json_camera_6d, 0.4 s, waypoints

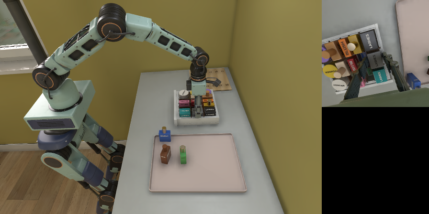R 177 14 1026, 10 76 65, -5 65 -76, 49. Base. Camera 1589, -10 -75 -65
{"arm": {"position": [0.177, 0.014, 1.026], "rotation": [0.994, -0.045, -0.101, -0.047, 0.651, -0.757], "gripper": 0.049}, "base": [0.000, 0.000, 0.000]}

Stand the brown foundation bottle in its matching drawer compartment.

{"arm": {"position": [0.168, -0.005, 0.999], "rotation": [0.995, -0.060, -0.085, -0.025, 0.653, -0.757], "gripper": 0.050}, "base": [0.000, 0.000, 0.000]}
